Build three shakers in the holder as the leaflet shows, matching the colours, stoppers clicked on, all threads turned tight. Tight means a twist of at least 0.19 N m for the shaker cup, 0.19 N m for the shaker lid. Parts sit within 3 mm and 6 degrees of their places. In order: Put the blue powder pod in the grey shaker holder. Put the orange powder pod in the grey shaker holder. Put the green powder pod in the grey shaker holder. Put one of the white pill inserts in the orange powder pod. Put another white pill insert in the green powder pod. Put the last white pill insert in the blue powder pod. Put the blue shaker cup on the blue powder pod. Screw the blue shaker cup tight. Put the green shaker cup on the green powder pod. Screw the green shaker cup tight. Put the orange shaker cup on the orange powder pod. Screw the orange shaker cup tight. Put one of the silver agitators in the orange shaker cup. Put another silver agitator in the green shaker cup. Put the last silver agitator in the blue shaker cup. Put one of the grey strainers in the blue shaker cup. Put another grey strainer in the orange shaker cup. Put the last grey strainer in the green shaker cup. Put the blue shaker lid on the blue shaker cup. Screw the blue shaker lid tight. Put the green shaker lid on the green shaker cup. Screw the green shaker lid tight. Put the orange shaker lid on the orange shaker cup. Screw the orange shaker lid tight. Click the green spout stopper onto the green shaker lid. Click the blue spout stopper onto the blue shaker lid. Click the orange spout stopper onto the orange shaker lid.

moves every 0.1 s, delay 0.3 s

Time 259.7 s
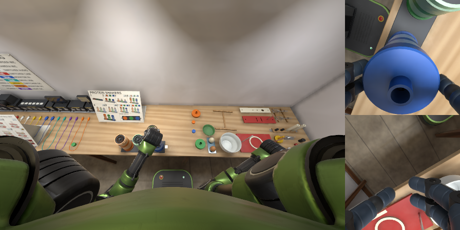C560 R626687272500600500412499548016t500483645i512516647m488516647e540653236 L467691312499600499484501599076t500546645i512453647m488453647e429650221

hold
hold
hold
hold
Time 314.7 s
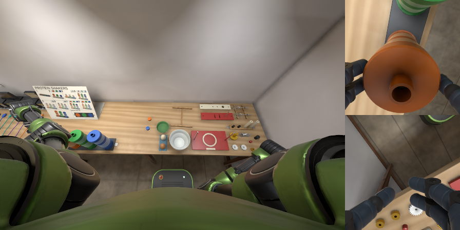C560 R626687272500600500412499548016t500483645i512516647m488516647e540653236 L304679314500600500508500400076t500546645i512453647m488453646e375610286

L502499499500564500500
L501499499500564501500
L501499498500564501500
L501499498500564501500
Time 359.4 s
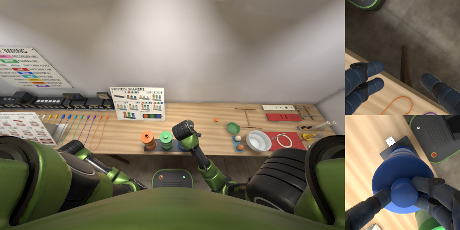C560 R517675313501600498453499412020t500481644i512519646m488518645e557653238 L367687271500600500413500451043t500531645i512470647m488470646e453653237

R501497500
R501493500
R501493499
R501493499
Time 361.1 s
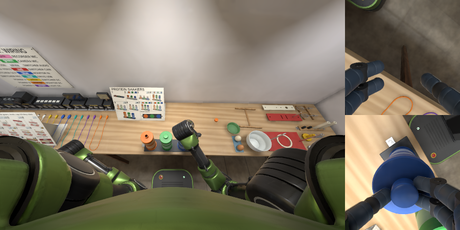C560 R517674313502600497453498412026t500479644i512522646m488521646e557653237 L366686270500600500413500451043t500531645i512470647m488470646e453653236

R523469515t500494501i500504500
R538481525500502500500t500496501i500503500m500503501
R550496534
R557511538501502500500i500501500
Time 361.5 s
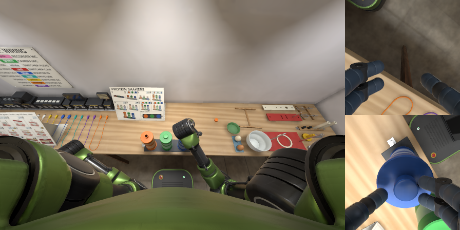C560 R518667314501600497453498412040t500471644i512529646m488528646e554654240 L366686270500600499413500451043t500531645i512470647m488470646e453653236

R560520540501502500500m500501500
R560526539502502500500
R559530539502502500500
R558533539502502500500
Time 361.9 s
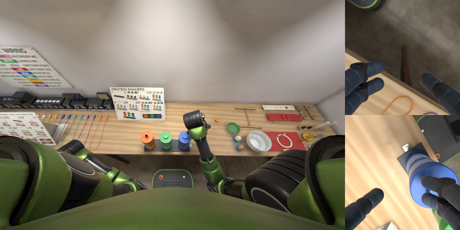C560 R535667325501600497451498413045t500468645i512531646m488531647e552654242 L366686270500600500413500451043t500531645i512470647m488470646e453653236

R557535539
R557536539502502499500
R556537538502502499500
R556537538502503500500
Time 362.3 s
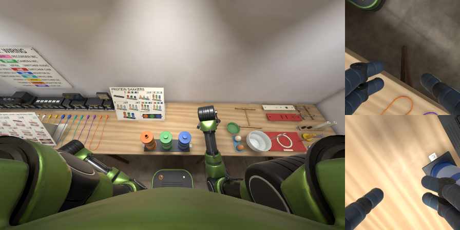C560 R553676338500600498449498414045t500468645i512531646m488531647e552654245 L366686270500600500413500451043t500531645i512470647m488470646e453653236

R556537538
R556538537501502500500
R555538537501502500500
R554539537502502500500
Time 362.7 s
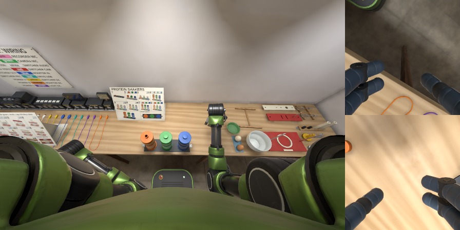C560 R568686349500600499447499415045t500468645i512531646m488531647e553653253 L366686270500600500413500451043t500531645i512470647m488470646e453653236

R552539536502502499500
R545537531
R536533524501501499500
R522523514501501500500
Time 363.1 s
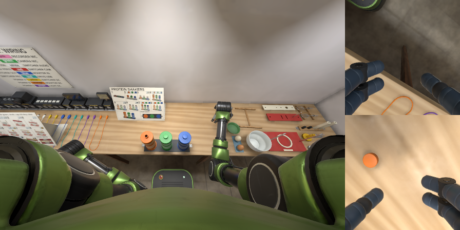C560 R585698361499600499445499416045t500468645i512531646m488531647e557651264 L366686270500600500413500451043t500531645i512470647m488470646e453653236

R511513507
hold
hold
hold
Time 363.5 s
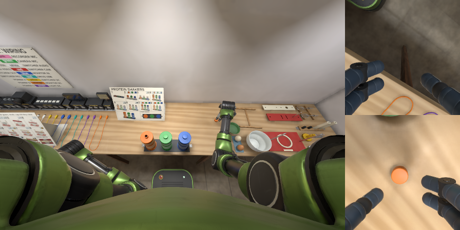C560 R596708368500600499444499417045t500468645i512531646m488531647e560649271 L366686270500600499413500451043t500531645i512470647m488470646e453653236

hold
hold
hold
R499499499
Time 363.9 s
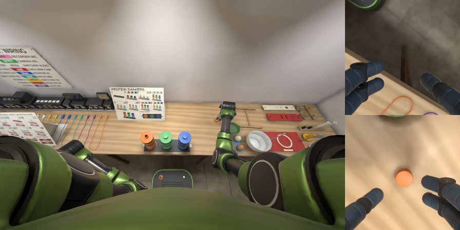C560 R596709368500600500444500417045t500468645i512531646m488531647e561649272 L366686270500600499413500451043t500531645i512470647m488470646e453653236

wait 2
R497508500
R495518501
R495530502
R496536501
R498534500
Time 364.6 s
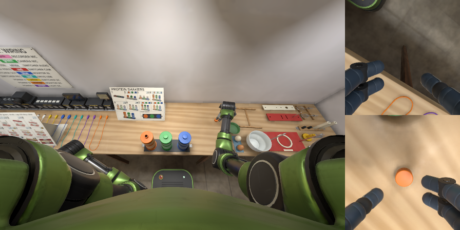C560 R596710369500600500444500417045t500468645i512531646m488531647e560649272 L366686270500600499413500451043t500531645i512470647m488470646e453653236

R499528500t500504500i500496500m500496500
R499518500t500512500i500488500m500488500
R500510499m500488500
Rt500512500i500488500m500488500
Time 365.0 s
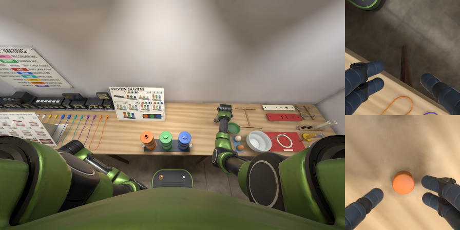C560 R595721369500600500444500417044t500469645i512530646m488531647e561648273 L366686270500600499413500451043t500531645i512470647m488470646e453653236

Rt500503499i500498499m500497499
Rt500515494i500489496m500490496
Rt500527486i500479491m500480491
Rt500532482i500473488m500475489
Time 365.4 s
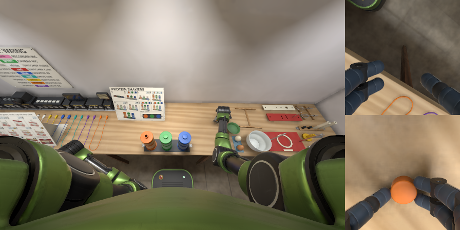C560 R595724369500600500444500417025t500479646i512521647m488520647e561648274 L366686270500600499413500451043t500531645i512470647m488470646e453653236

R500500499
R499499499t500530484i500472488m500474489
R494491497i500471488
R486483494500499500500
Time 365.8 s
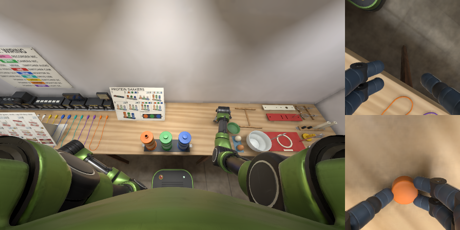C560 R595724369500600500444500417021t500482643i512521646m488519646e561648274 L366686270500600499413500451043t500531645i512470647m488470646e453653236

R472474489500498500500
R457469484500497500500
R446467479500496500500
R440467478500496500500
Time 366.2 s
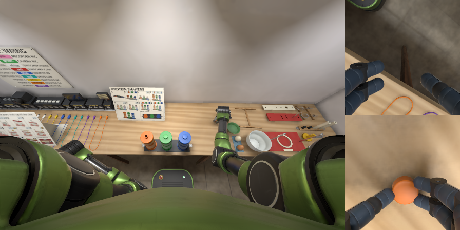C560 R591720368500600500445500417021t500482643i512521646m488520646e559649271 L366686270500600499413500451043t500531645i512470647m488470646e453653236

R437468479500496500500 L500500499
R437470480500496500500
R436471480499496501500
R436471481499495501500
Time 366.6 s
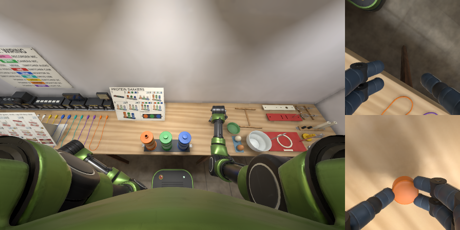C560 R574710362501600500448501415021t500482643i512521646m488520646e554652261 L366686270500600499413500451043t500531645i512470647m488470646e453653236

R435471480499495501500
R435471481t500528485i500470486
R435471481499496501500
R435471481499496501500
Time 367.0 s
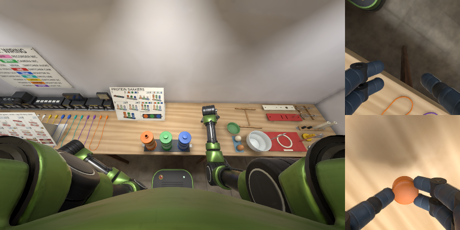C560 R554701356500600500452500412021t500482643i512521646m488520646e551653255 L366686270500600499413500451043t500531645i512470647m488470646e453653236

R435472481499495501500
R435472481500495501500
R436472480500495501500
R436472479500496501500
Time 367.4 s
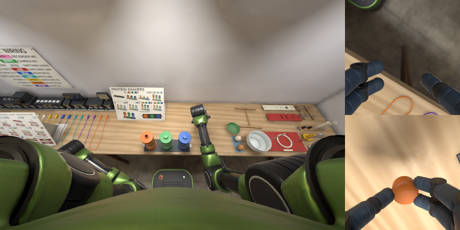C560 R536693351500600500456500410021t500482643i512521646m488520646e549653253 L367686270500600499413500451043t500531645i512470647m488470646e453653236

R436472478499496501500
R436472477499496501500
R436473476499496500500
R437473474499495500500
